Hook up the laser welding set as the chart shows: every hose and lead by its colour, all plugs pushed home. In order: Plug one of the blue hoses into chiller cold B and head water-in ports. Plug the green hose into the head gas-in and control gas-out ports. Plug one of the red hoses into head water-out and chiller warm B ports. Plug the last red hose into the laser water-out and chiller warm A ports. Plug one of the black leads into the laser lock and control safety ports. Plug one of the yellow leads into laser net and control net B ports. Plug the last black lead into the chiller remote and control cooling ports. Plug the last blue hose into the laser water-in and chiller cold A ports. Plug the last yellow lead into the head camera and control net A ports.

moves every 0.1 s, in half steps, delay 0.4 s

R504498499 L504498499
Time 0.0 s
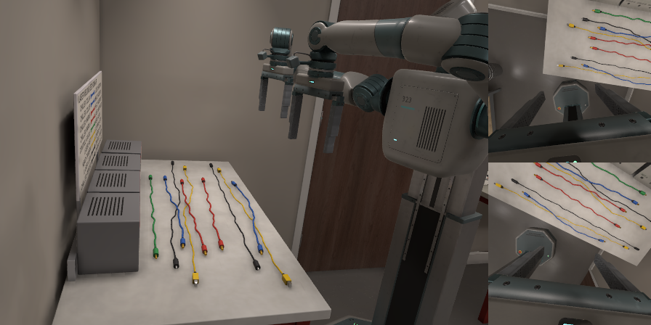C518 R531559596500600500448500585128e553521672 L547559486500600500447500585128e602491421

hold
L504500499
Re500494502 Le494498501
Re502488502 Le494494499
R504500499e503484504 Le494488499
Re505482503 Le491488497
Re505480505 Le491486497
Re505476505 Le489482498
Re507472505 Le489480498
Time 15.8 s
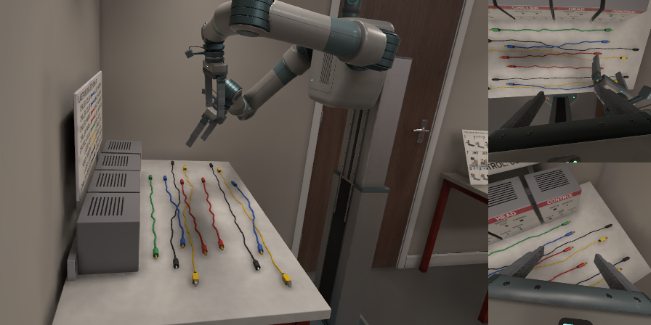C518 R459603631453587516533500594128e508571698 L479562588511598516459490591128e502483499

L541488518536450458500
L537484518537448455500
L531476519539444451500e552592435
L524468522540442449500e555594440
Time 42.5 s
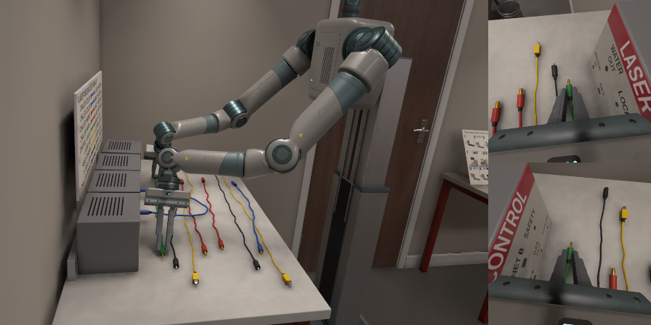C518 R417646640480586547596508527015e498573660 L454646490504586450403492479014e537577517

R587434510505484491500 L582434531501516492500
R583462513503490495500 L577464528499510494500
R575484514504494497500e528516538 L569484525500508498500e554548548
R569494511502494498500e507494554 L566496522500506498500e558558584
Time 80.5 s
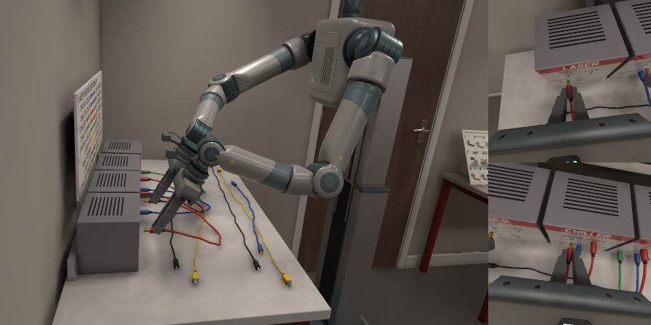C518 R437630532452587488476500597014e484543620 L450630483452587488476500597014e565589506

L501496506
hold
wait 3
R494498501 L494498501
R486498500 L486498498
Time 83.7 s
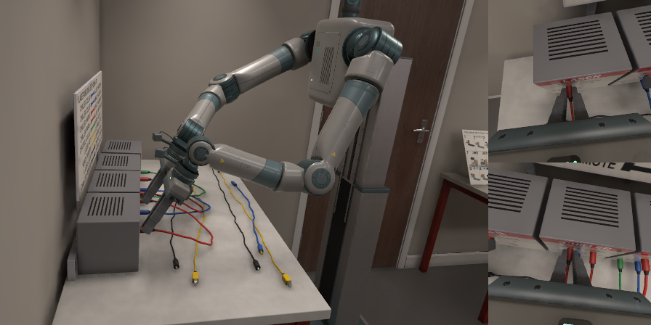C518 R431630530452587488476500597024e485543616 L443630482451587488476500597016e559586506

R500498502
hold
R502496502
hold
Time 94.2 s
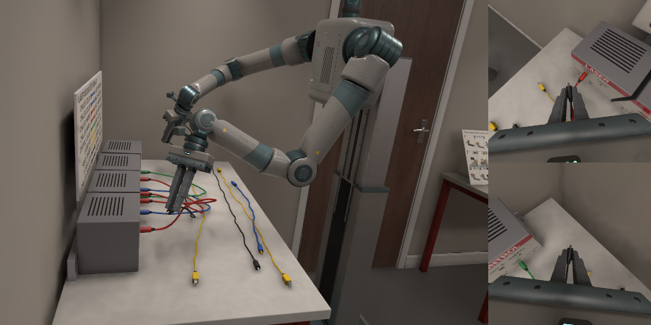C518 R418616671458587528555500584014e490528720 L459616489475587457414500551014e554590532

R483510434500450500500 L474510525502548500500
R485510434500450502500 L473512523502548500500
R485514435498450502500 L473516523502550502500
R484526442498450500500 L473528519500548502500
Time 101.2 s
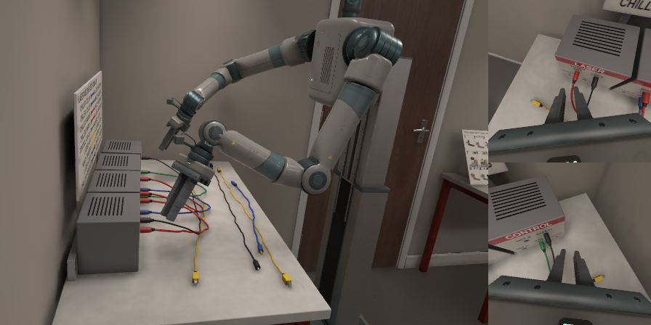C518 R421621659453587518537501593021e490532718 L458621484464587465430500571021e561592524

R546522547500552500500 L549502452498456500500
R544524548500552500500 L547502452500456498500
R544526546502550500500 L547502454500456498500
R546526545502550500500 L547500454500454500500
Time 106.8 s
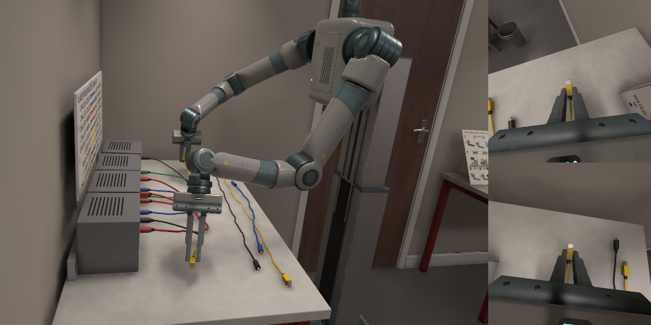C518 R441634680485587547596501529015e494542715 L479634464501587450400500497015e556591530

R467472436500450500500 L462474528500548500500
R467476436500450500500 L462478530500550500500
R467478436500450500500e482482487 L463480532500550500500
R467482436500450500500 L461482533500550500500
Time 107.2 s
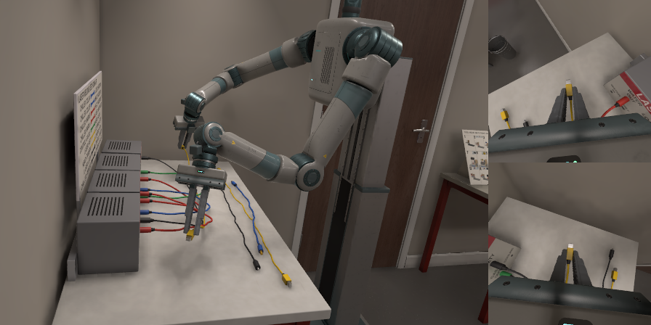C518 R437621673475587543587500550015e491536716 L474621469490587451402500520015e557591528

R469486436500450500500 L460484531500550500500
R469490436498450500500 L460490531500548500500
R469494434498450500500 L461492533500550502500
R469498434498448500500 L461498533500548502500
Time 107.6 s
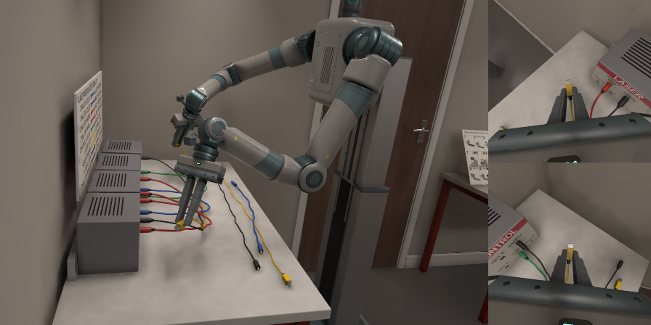C518 R432617663464587535569500572015e488534714 L468617474477586455411500546015e559592525

R469504434500448500500e487494484 L463500534502550500500
R469506436500450502500e485492482 L463504534502550500500
R469508436500450502500 L463504532502550500500
R469510436498450500500 L463506534500550502500
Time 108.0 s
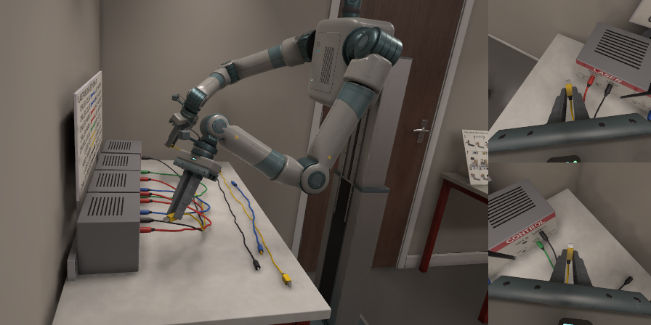C518 R426616653456587523546500589015e486533712 L461616479466586463427501568015e560592521

R469510436498450500500 L465508534500548502500
R472514440498452500500 L467522532500544502500
R475522447500454500500 L472540529500540500500
R479528461500462500500 L481562519500528500500
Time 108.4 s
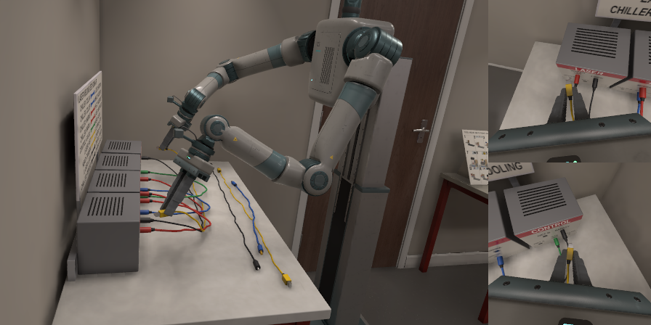C518 R421618642451587510520499598015e484532710 L454617485458587474449500586015e560591516

R484532476500472500500 L489580510
R488534488498480500500e496506487 L499590504
R491534493498484502500 L502592502
R493532497500486502500 L504584501
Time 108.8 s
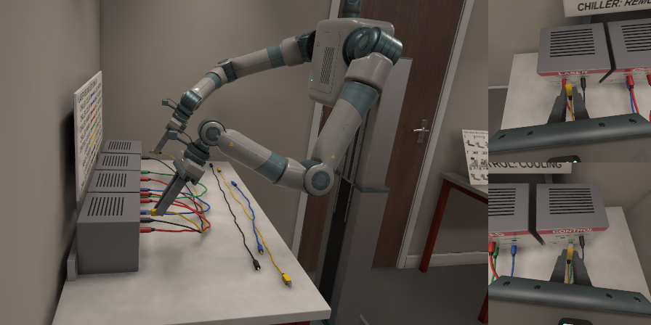C518 R416621633450587497493500600015e483532707 L449621490452587485471501596015e561590512

R495528497500490500500 L502572502
R497518496500492500500 L502548500
L504526499
hold
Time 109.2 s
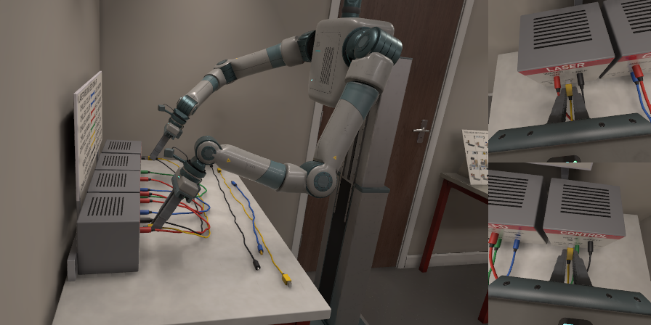C518 R413626631451587490481500598015e483533706 L448635491452587487475500597015e563591514

hold
hold
hold
hold
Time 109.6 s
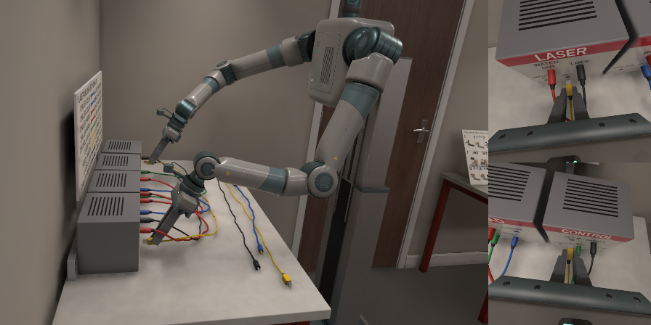C518 R412630630451587488477500597015e483534705 L448643491452587487475501597015e564592515

R494498499 L493498497
R485498496 L485498494
R479496495 L479498493
R479496493 L477498494
R481496493 L479498493
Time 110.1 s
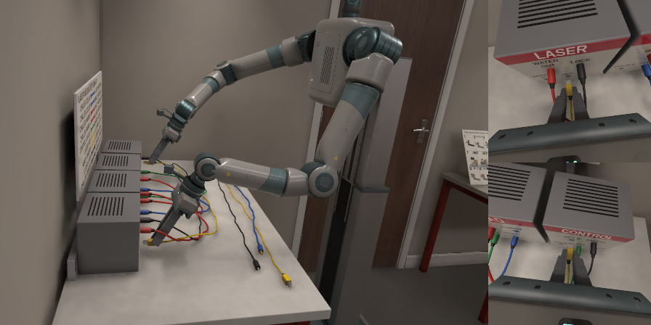C518 R412630630451587488477500597015e483534705 L448644491452587487475501597015e564591515

R481496493 L481496493
R479496493 L480496491
R477496494 L478498491500500502500
R479496493 L478498491
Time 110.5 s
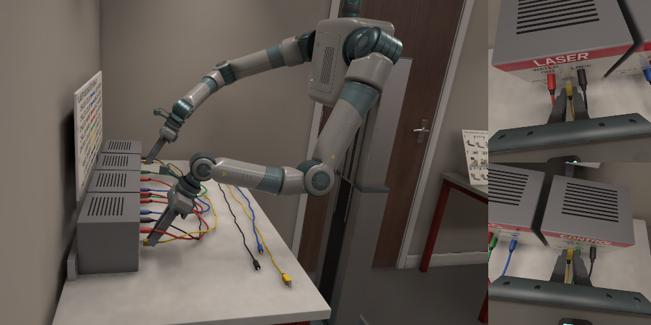C518 R409630630452587488477500597015e482534703 L444644490452587487475501597015e561590515

R477496494 L476498492
hold
hold
hold
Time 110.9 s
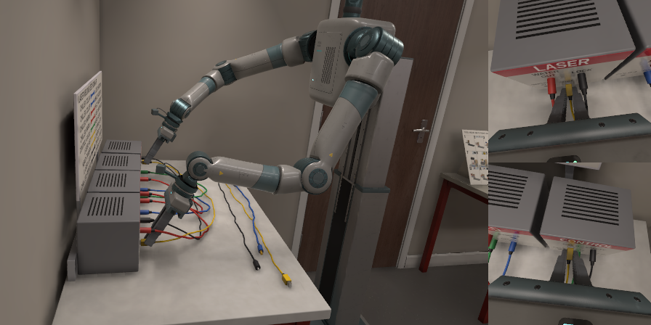C518 R408630629453587488477500597015e481534701 L443643490453587488475500597015e558589514

R496498499 L495498497
R504498499 L506498499
R506498501 L508498499
hold
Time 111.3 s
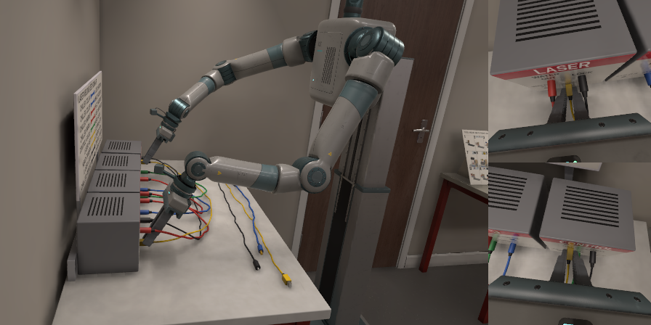C518 R407630629453587489477500597015e480534700 L442643490453587488475500597015e557588514

hold
hold
R504498499500500500510 L504498499500500500510
R504498499500500500506 L504498497500500500504
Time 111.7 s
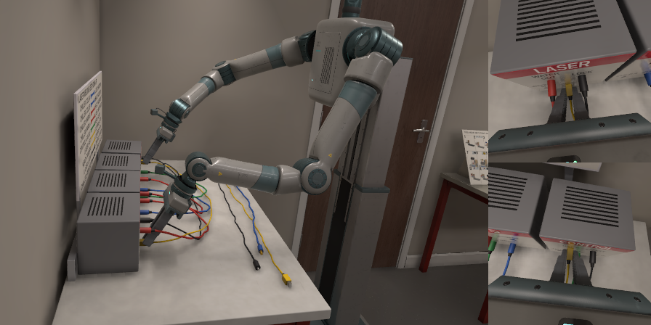C518 R407630629452587488477500597015e481534702 L442644490452587488475500597015e559589514

hold
hold
hold
hold
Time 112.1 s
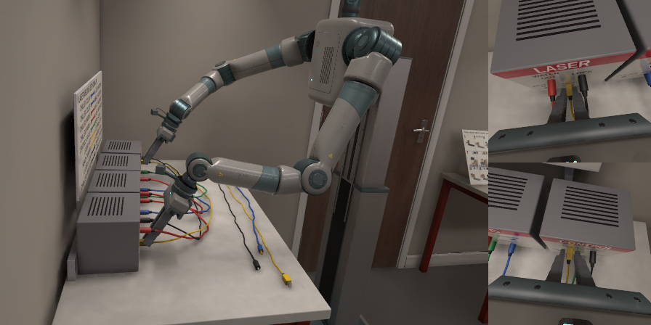C518 R407630629452587488477500597021e481534702 L442644490451586488476500597015e559589514

L502498500
hold
hold
hold
R509486503500504500500 L506468501
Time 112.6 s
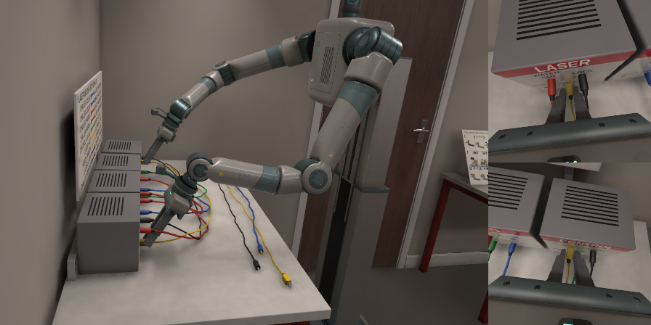C518 R407630629452587488477500597021e481534702 L443644490451587488475500597019e559589514

R517474503500508500500 L511434502
R526462508500512502500e500484514 L516396501
R536456512500516502500 L525378502500496500500
R550458530500524500500 L543386501500486500500
R561464551500534500500 L562408498500476500500
R568476572500540500500 L578444495502464500500
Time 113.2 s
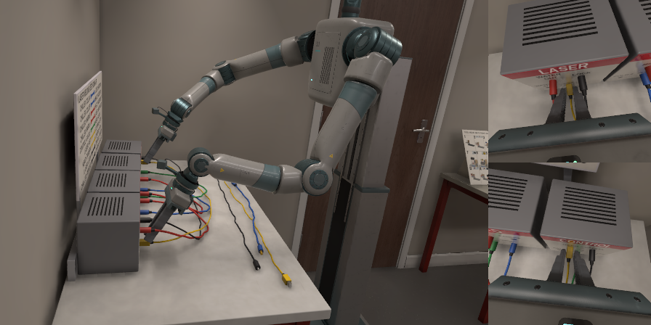C518 R409627630451587490480500598021e482533704 L443636490451586487475500597019e560589513

R572488583500544500500 L588474494502456500503
R573494587500546500500e532504547 L592494491500452498500
R573498587500546500500e529502542 L594504491500450498500
R573500589502546500500 L593508489500450498500
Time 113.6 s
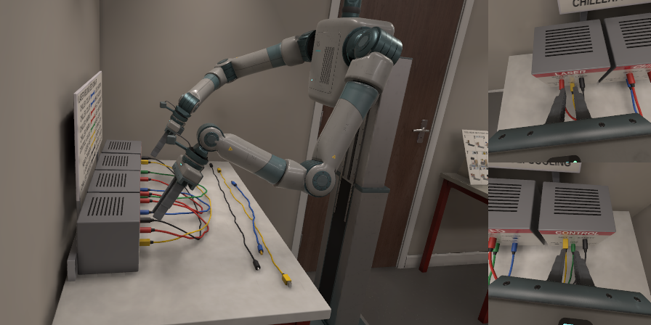C518 R417621636450587498496500600021e485532710 L452620489452586482465500594019e563591514

R573500589502546500500 L595510489500450500500
R575500589502546500500 L596510491500450500500
R575502589502546500500 L598512490500450498500e540516548
R575506589500546500500 L596514491500450498500e536514547
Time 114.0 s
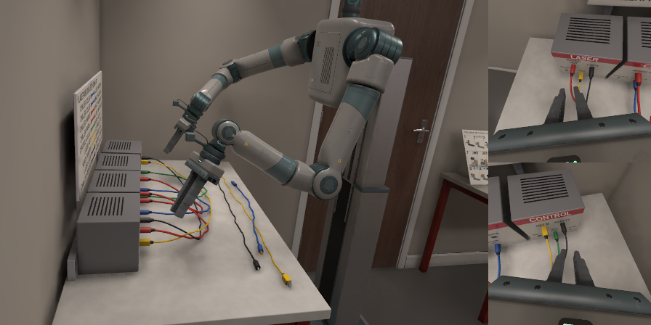C518 R429621651451587510522501598021e490532718 L466619488459586471442500581022e570595522

R573510589500548500500 L595516489500450498500
R575516589500548500500 L594520491500450500500
R575518587502546500500e534502533 L594522491500450500500
R575522589502546500500e534500533 L594524491500450500500
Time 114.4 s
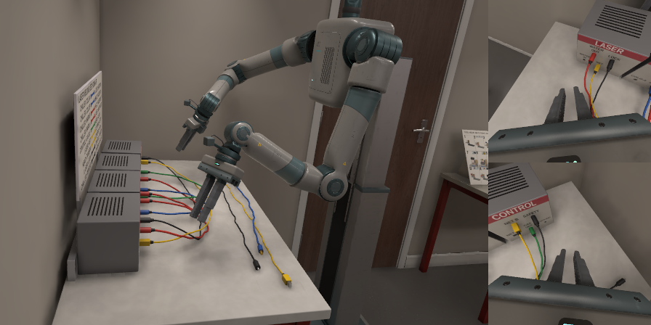C518 R441621665455587523546500589021e497533725 L481621487469587461422500562022e578598530

R577524587502546500500e536500533 L596526491500450498500
R577524587500546500500e538498534 L596526491500450498500
R577524587500546500500 L596526491500450498500
R577526587500546500500 L594528493500450500500
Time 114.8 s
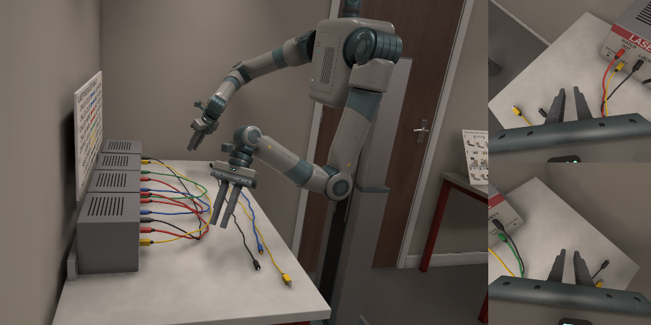C518 R453625680463587534567500574021e503533732 L496625485480587454408499538022e584600538

R572528581500546500500 L590532493500450500500
R562536567502548500500 L576540496500452500500
R546544549502546500500 L558546497500454498500e497496533
R531546527500540500500 L536548496500460498500e486496525
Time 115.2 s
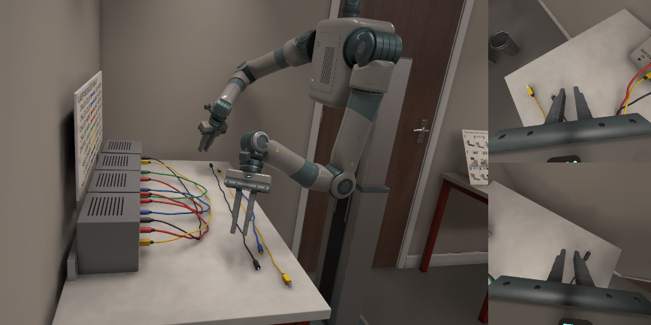C518 R465629694473587542584501554021e510533738 L511629484494587451401500511022e589601546

R516542514500532500500 L520542497500468498500e480496515
R509528503 L508528499500480500500
R504512499500510500500 L504514499
hold
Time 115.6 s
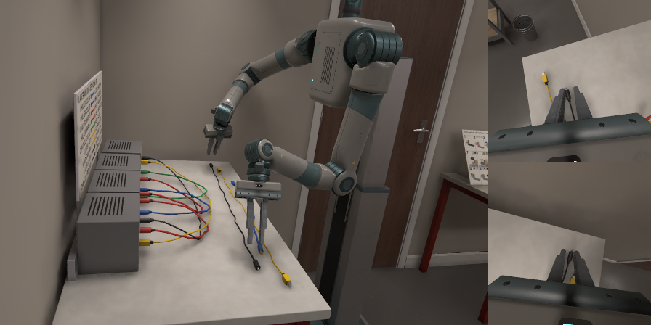C518 R473636704484586548595500531021e513535739 L521636483507587451401500485022e590600552

hold
hold
hold
hold
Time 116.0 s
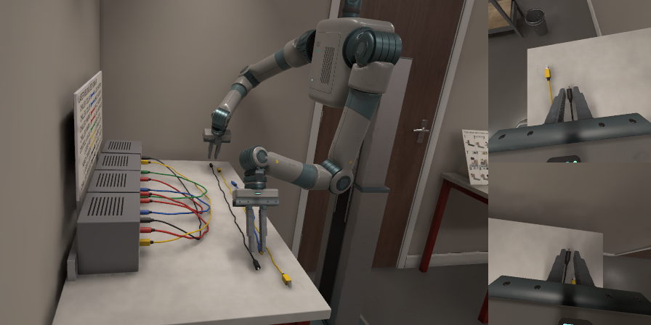C518 R474640704489587549597500522021e513537738 L522640483512587452403500477022e588600554

R501512496 L504514499
R499526496500502500500 L505528503500502500500
R501538494 L505540505
R499542494 L505544505500504500500
R501540496500502500500e491522479 L502542502
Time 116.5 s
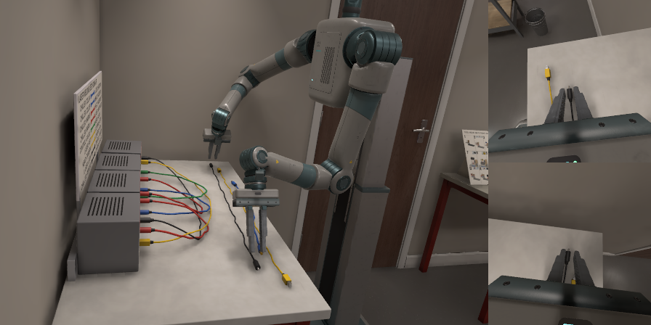C518 R474640704489587549597500522021e513538737 L522640483512587452403500477022e588600554

R502536498 L502538502
R502524498 L502526500
hold
hold
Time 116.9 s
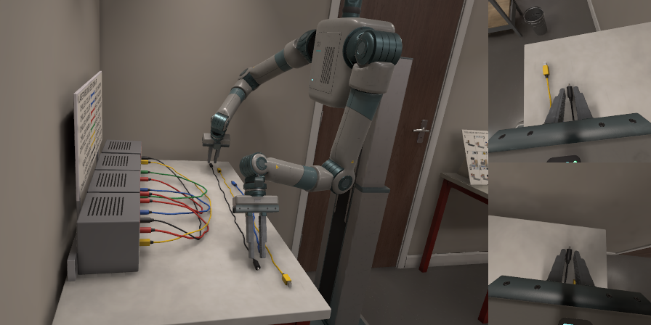C518 R473647704490587549598500521021e512542735 L522647484511587451402500478022e590600555

hold
R502498498
hold
hold
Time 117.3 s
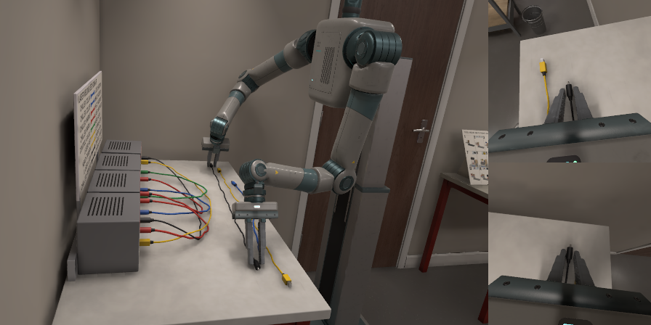C518 R473650704490587549598500521021e511543733 L522650484511587451402500478022e591600555

hold
R502496498
hold
hold
R502498498500500500479 L502498498500500500478
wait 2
L504500499
hold
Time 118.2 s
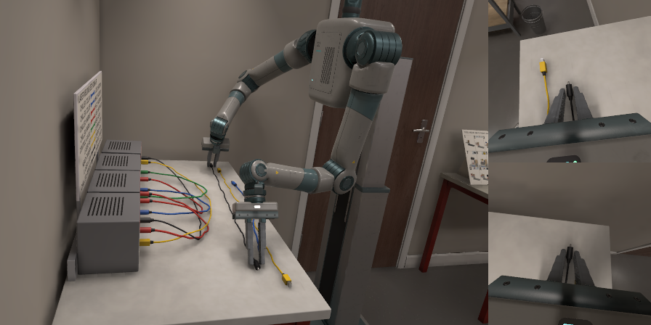C518 R473650703490587549598500521015e511543733 L522650484511587451402500478015e591600555

hold
hold
R501466496500494500500 L500468502500504500500
R503434491500488500500 L499434506500510500500e503500495
R504396489500482500500 L498398511500516500500e503500493
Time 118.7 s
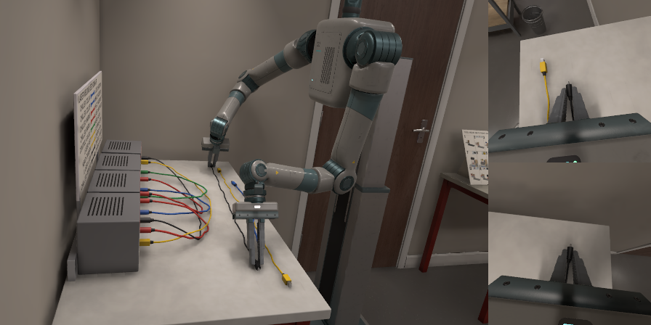C518 R473650703490587549598500521014e511543733 L523650484511587451402500479014e591600555

R504378485502478500500 L496380515500522500500e498500488
R490376477502472500500 L480378526500528500500e484500490
R472388466502464500500 L458390539500536500500e472500490
R450416455502458500500 L430418554500540500500e463498494
R435444450500454500500 L409446565500544500500
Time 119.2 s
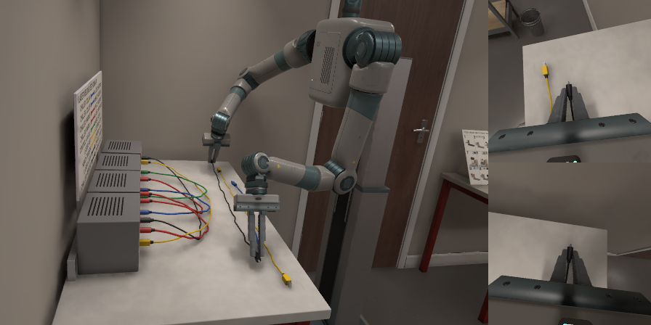C518 R473640702486587548596500528014e512536738 L522640486508587451401500484014e592600554

R426464445500452500500 L398464571500546500500
R422472442500450500500 L395474576500548500500
R422474442500450502500e470490480 L393476576500548500500
R422476442500450502500e470488480 L393478578500548500500
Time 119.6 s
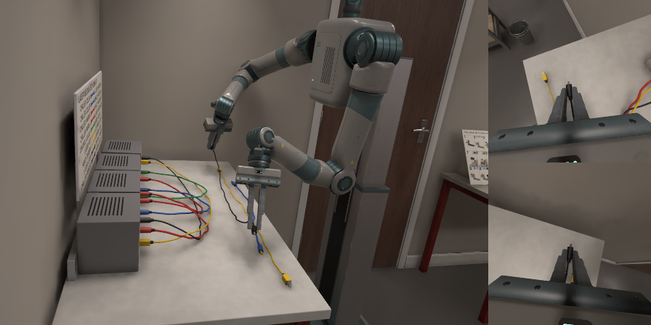C518 R468623697477587544589500546014e510530739 L514623492498587450400500504014e587600553

R423478440500450502500 L393480578502548502500
R421480440500450500500 L393482578502548502500
R423482440500452500500 L393486578502548502500e448488490
R423486440498452500500 L393488578500548502500
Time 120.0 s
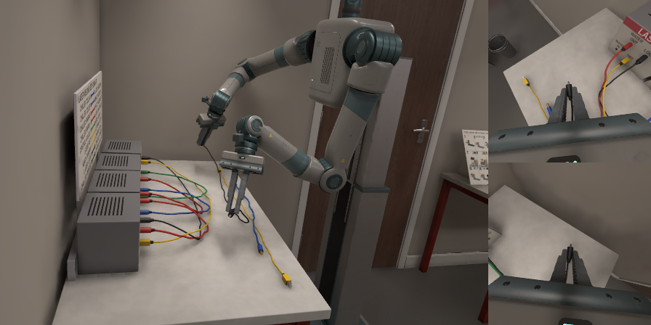C518 R455619688466587537573500569014e506529737 L497619505486586452405501530014e580599554

R423490440498450502500 L393492578500550502500
R423494440498450502500 L393496578502548502500e443484475
R424498442500450502500 L395500580502548502500e439482473
R423500440500450500500 L395502580502548500500e437478472
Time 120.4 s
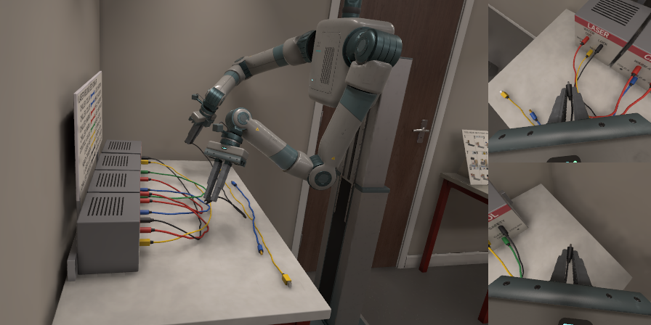C518 R442616678458587526551499586014e502527734 L479616518473587458416501554014e571597553

R423504440500450500500 L395504578502548500500e434476470
R423502440500450500500 L395506578502548502500e433472474
R426504441498452500500 L395506580502550502500
R428506441498452502500e466492463 L397508579502548502500
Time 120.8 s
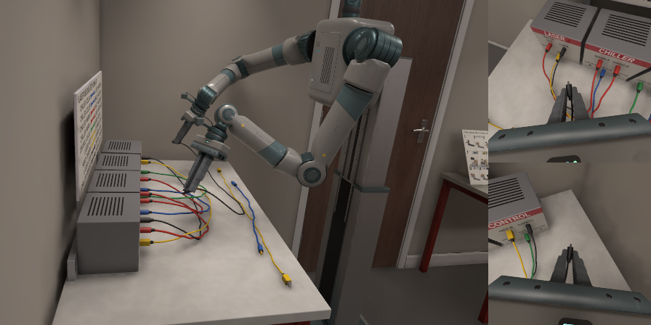C518 R430616669452587513526500597014e498527730 L462616531463587466433501574014e562594550

R435520448498456502500 L406522572500544502500
R444538454500462502500 L421540562500538502500
R463562470500474500500 L448562541502526502500
R481576481 L473578523502514502500
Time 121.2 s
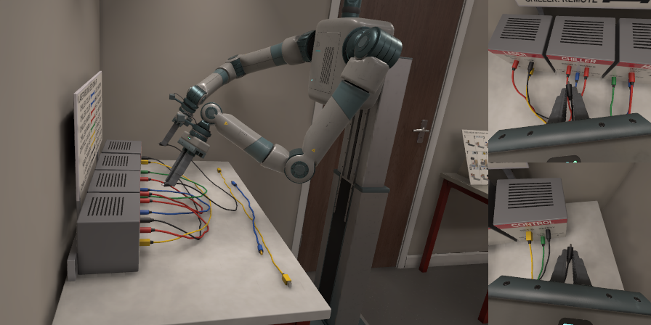C518 R417617659451587499498500600014e493526725 L444617543456587477456501590014e551590546

R494586491 L491588510
R502588498500498502500 L500592502
R504582499e498546466 L504584499
R504570499e497538468 L504572497
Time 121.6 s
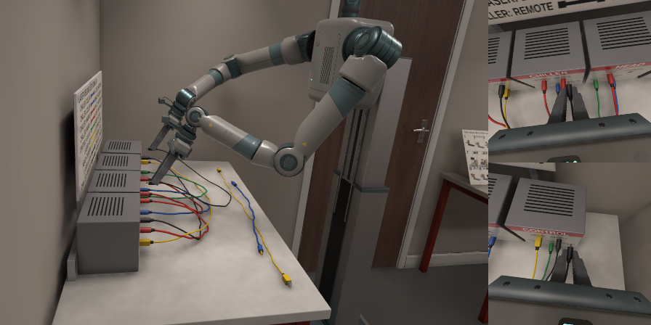C518 R408624653452587489478500598014e489528718 L432624553452587486474501597014e546587546

R504546499 L504548497
R502522500
L504508499
hold
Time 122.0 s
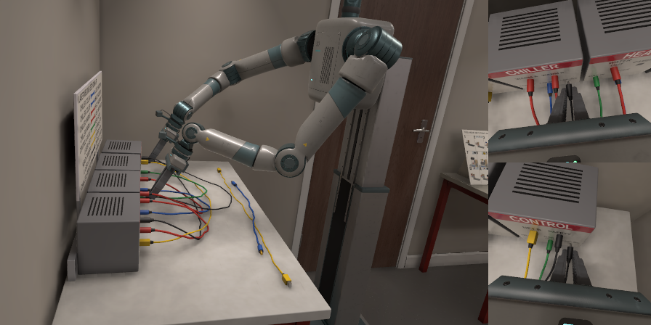C518 R407639652452587488477500597014e489536713 L431639554452587487475500597014e548588546

hold
hold
hold
hold
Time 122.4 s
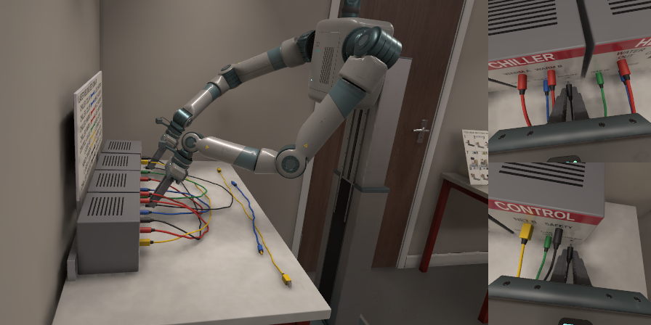C518 R407643652451587488477500597014e489538712 L431644554452587487475500597014e548588546

L502496498
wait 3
R495498497 L493496497
R487498494 L487496496
R483498493 L481496495
R481498495 L483498495
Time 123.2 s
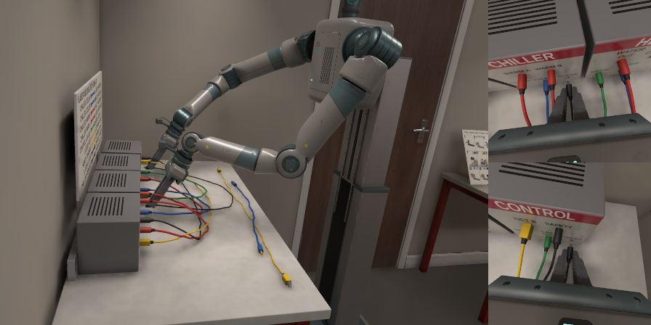C518 R407643652451587488477500597014e489538712 L431643554452587487475500597014e548588546

R485496494 L483496495
R485496494 L487496492
R483496495 L483496493
R479496493 L480496491
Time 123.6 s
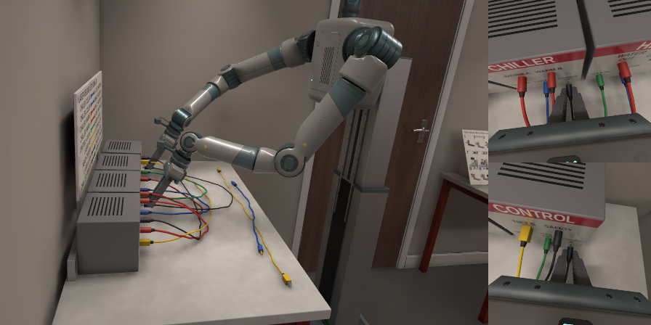C518 R405644652452587489477500597014e488538710 L429643553452587487475500597014e545587546

R479496493 L478496491
R477496494 L478496491
L478496491
hold
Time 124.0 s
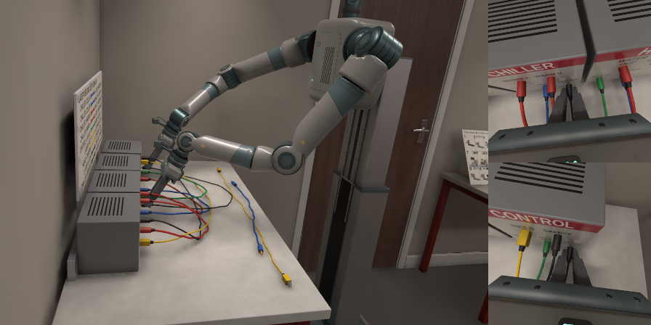C518 R404643651452587489477500597014e487538708 L427643553453587488475500597014e543585546

hold
hold
R495496497 L497496496
R504496499 L506496497
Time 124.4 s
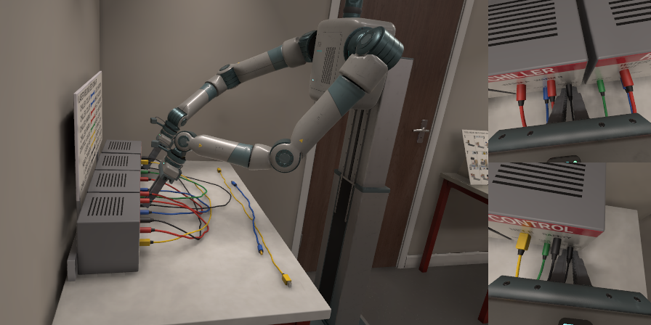C518 R402643651453588489477500597014e486538707 L426643553453588488475500597014e541584546

R506496499 L508496499
R506496499
hold
hold
